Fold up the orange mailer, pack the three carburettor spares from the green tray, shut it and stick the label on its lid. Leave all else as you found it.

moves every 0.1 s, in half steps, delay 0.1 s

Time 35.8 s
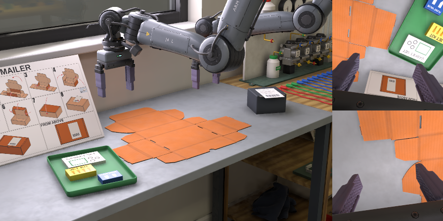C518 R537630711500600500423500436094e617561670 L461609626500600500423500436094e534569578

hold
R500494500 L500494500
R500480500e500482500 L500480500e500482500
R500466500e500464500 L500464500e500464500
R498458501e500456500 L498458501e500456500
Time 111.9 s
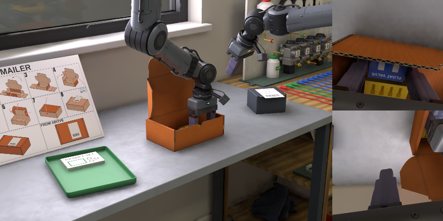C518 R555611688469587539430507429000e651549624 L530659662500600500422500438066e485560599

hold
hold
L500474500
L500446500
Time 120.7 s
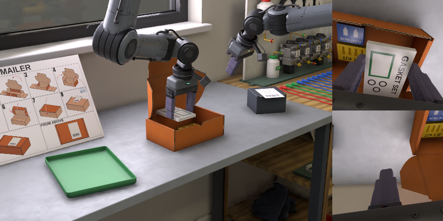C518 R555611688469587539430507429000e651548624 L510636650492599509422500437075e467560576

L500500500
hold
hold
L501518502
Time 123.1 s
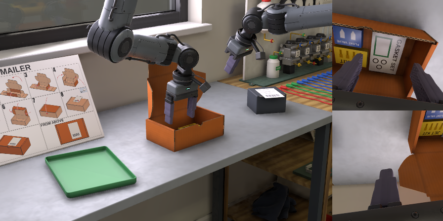C518 R553609688469587538430506429000e650549624 L509639649492599511421500438084e463559578

R432442500488508503500 L455494465516500513460e407460505
R424436498488508503500 L450506461516500513500e403450524
R427436499488508503500 L459516467514500510461
R425444495488506501500 L477534480510500508500
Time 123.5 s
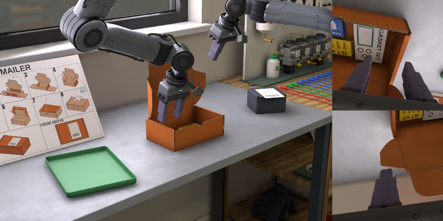C518 R538596688468589532426497433000e632558619 L500637642483596522422500438047e447552578

R420452489489506498500 L488548489506500506500
R417466484492506491500 L496544498504500502500
R417482476496504486500 L499532498501500502471
R433494480498502487500 L500516500501500502500
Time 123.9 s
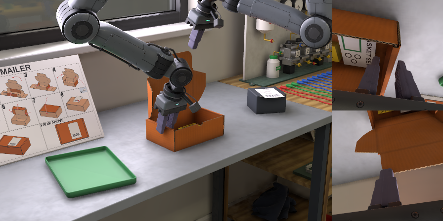C518 R520587685473592527422496437000e612563626 L497646640479594526422500438023e442548585

R453498483499502491500 L502506499
R475500488499500496500
R493500497 L501508497
L502508499500500500497
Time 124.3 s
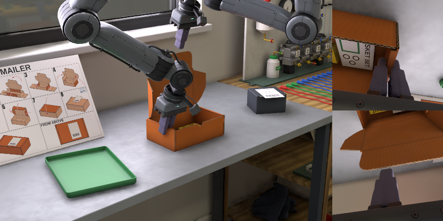C518 R511587682479594527422501438000e603563638 L497647641479594527422500438010e443548586

hold
hold
R502512499
R502524499
R503524501
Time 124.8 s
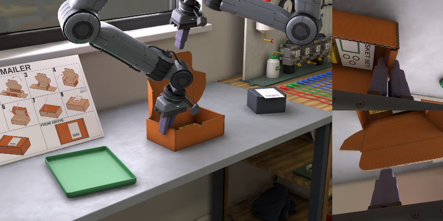C518 R511588682478594527422500438000e604563638 L497647641478594527422500438009e443548586

R503516501
R511510488
R524512472499498498500
R530516463
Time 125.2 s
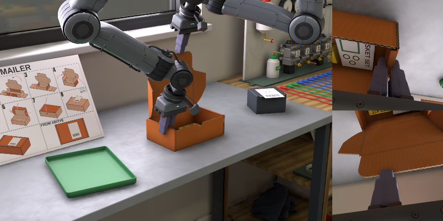C518 R512591681478594528422500438000e607563639 L497647641478594527422500438009e443548586

R530520463
R530526466
R528532467
R527544468
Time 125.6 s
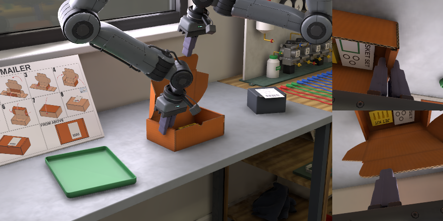C518 R518592674478594528422500437000e615562639 L497647641478594527422500438009e443548586

R526558471
R519566478
R511570488
R500574500
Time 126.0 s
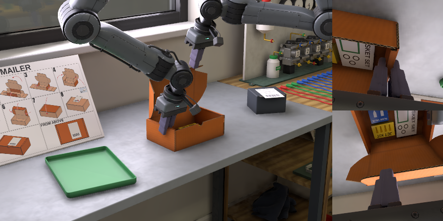C518 R522602668478594527422500437000e624559644 L497647641479594527422500438009e443548586

R492570510
R486556519
R486536519
R499500503
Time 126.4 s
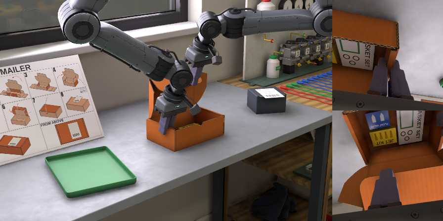C518 R521616670478594527422500437000e623558650 L497647641478594527422500438009e443548586

R513466484
R522444476
R524436474
R529448478500498500500
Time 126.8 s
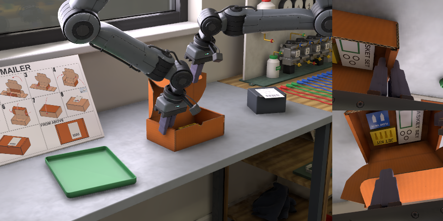C518 R523611668478594527422500437000e625558648 L497647641479594527422500438009e443548586

R533466488501494502500
R544488509504486502500
R552506535505478504500
R558518555506470506500e562482449
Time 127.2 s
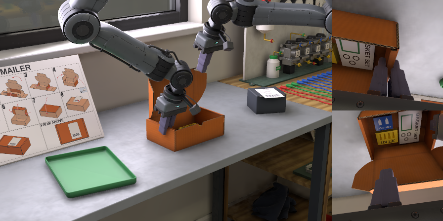C518 R530603666476593527426500433000e633556644 L497647641479594527422500438009e443548586

R561528565510464508500e561474473
R550538578513460508500
R532550580516460509500
R514556582517460510500
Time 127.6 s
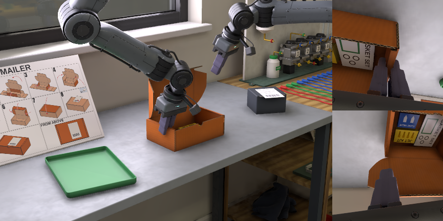C518 R542609679464590525446502416000e646551639 L497647641479594527422500438009e443548586

R504560577515462512500
R499548566513468508500
R500534546509478506500
R501520523505488504500
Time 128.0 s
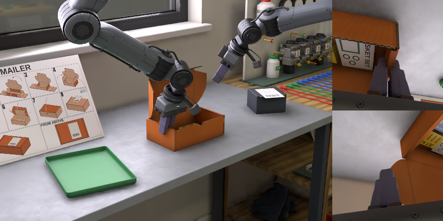C518 R544621696451584523471510405000e648547649 L497647641478594527422500438009e443548586

hold
hold
hold
hold
R485500517
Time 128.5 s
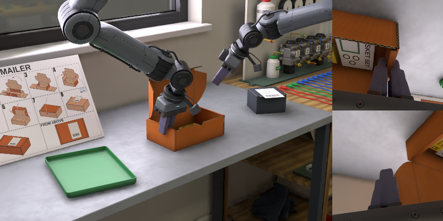C518 R544624699448583522476511404000e647547651 L497647641478594527422500438009e443548586

R470500530
R466498521
R474500501
R488502482
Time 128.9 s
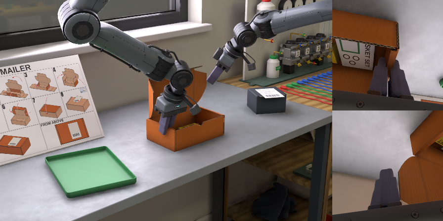C518 R539624703448583522476511404000e642549653 L497647641478594527422500438009e443548586

R502502470
R511502459
R509504448
R503506436
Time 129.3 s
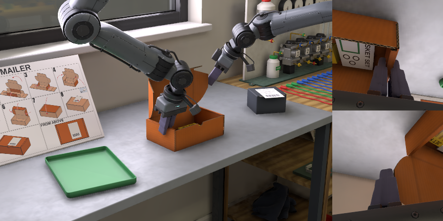C518 R538624699449583523476512404000e643549651 L497647640478594527422500437009e443548586

R490504427
R469502432
R453502445
R448500462
